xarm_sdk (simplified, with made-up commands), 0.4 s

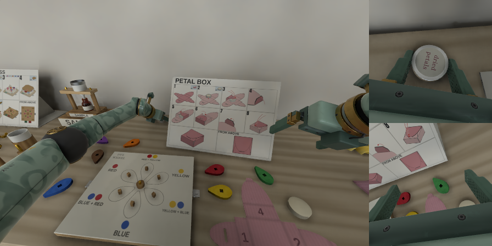R 588 -184 188, 59 18 -79, 0 -98 -22, 110. L 854 327 17, 74 -13 -66, -18 -98 -1, 57. Base. Head 15 32. Camera 245 24 401, 82 23 -53, 27 -96 0
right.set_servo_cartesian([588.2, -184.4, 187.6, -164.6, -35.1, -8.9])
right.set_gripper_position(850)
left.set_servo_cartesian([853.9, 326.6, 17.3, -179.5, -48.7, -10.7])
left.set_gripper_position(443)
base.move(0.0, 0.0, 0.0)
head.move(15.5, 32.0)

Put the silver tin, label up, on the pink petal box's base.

left.set_servo_cartesian([841.9, 326.7, 32.7, -179.6, -48.7, -10.7])
left.set_gripper_position(394)
base.move(0.3, 0.0, 0.0)
